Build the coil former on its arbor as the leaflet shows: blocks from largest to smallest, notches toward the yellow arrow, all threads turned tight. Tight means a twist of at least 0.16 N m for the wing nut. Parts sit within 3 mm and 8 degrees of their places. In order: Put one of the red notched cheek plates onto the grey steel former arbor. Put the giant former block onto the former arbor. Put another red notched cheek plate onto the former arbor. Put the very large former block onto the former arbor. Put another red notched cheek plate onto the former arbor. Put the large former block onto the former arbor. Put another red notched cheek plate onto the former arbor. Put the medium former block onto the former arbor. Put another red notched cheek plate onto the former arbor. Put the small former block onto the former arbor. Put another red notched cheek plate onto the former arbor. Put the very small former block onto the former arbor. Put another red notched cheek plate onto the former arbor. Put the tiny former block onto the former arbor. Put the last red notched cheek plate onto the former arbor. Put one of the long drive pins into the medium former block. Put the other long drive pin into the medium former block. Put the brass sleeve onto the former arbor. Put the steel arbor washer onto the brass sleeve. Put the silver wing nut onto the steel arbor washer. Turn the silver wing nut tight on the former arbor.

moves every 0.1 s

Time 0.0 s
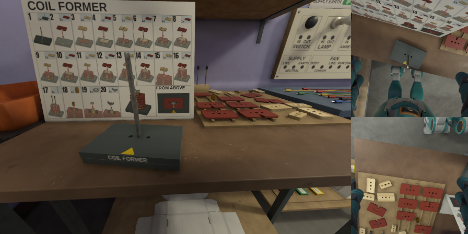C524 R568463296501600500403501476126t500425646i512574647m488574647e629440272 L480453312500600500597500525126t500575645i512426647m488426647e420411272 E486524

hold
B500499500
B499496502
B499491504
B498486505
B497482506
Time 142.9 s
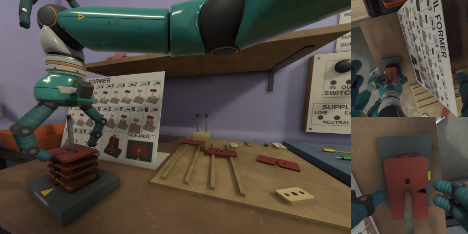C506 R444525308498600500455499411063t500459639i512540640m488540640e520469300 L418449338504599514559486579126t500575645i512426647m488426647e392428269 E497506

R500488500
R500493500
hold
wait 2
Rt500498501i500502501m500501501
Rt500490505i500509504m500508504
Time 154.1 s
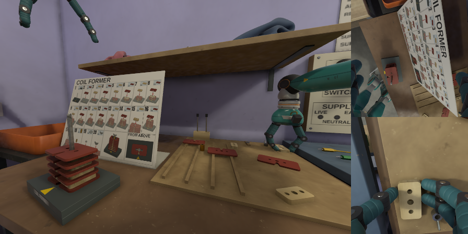C506 R603542356500600500407500537031t500476646i512524646m488524646e617480282 L418449338504599514560486579126t500575645i512426647m488426647e392428269 E497506

Rt500499499i500496500m500496500
Ri500495500m500496500
Ri500495500m500496500
Rt500499500i500495500m500501500
Ri500499500m500500501
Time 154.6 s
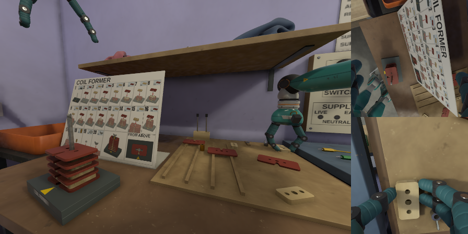C506 R603542356499600501407499537030t500473645i512520647m488521647e617480282 L418449338504599514559486579126t500575645i512426647m488426647e392428269 E497506

Rt500509498i500494498m500494498
Rt500518495i500488496m500487496
Rt500523491i500483493m500483493
Ri500484494m500484494
Rt500522491i500483494m500484494
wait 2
R500493500
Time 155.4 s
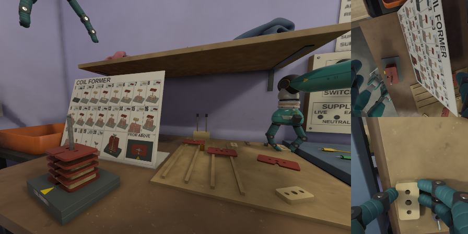C506 R603542356500600500407500537026t500476645i512519646m488519646e617480282 L418449338504599514559486579126t500575645i512426647m488426647e392428269 E497506

R498484500500499500500
R490477496500495500500
R480477491500490500500
R467485485500483500500
R455495481500477500500
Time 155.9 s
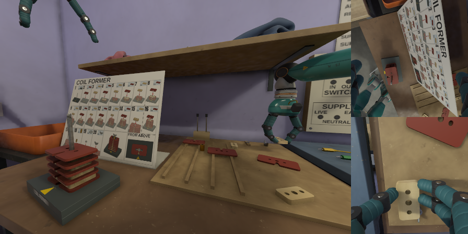C506 R594533353500600501403500522026t500476645i512519646m488519646e618476281 L418449338504599514559486579126t500575645i512426647m488426647e392428269 E497506

R450500479500475500500
R449500479500475500500
R450500478500475500500
R450500478499474500500
R450500479499474500500
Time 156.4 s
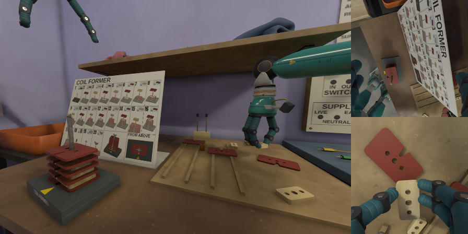C506 R569533342500600501402500480026t500476645i512519646m488519646e615478284 L418449338504599514560486579126t500575645i512426647m488426647e392428269 E497506

R450500479500475501500
R450499479500475501500e482503516
R450497480500475500500
R450494481500474500500
R449492482499475501500
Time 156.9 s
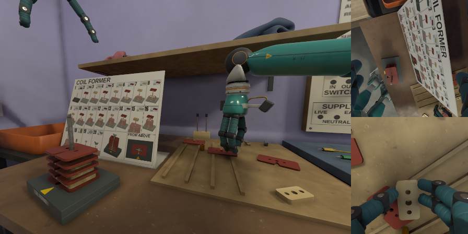C506 R539532330500600501426501432026t500476645i512519646m488519646e604480293 L418449338504599514559486579126t500575645i512426647m488426647e392428269 E497506

R450489483499482501500
R450485484499488501500
R451482485500493500500
R451480487500496500500e458489518
R452478488500496500500e458477515
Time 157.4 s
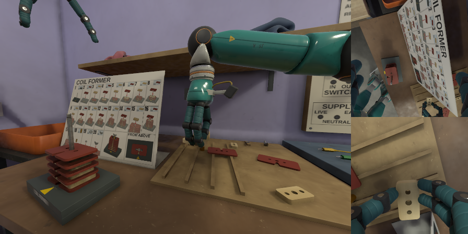C506 R512523322500600500443500418026t500476645i512519646m488519646e584478304 L418449338504599514559486579126t500575645i512426647m488426647e392428269 E497506

R452475489500496501500e457475512
R452474490500497501500e456478509
R453475490499497500500e457473505
R453474490500496500500e454474502
R453473490500496501500e453480499
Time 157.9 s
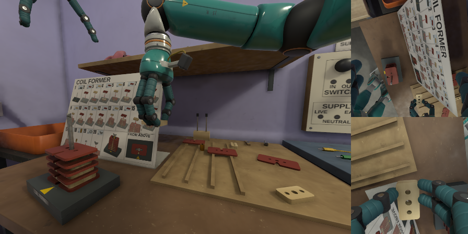C506 R486509316500600500449500414026t500476645i512519646m488519646e559464308 L418448338504599514560486579126t500575645i512426647m488426647e392428269 E497506

R453475489500496501500e453484496
R453475489500496501500e454475491 Le500499501
R454481488500497500500e454473487
R455486489500497500500
R459493489500498501500
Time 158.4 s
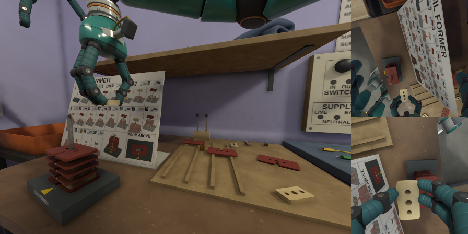C506 R461498310500600500454500411026t500476645i512519646m488519646e534453303 L418449338504599514560486579126t500575645i512426647m488426647e392428269 E497506

R464498489
R472501492
R480502494
R489502497
hold
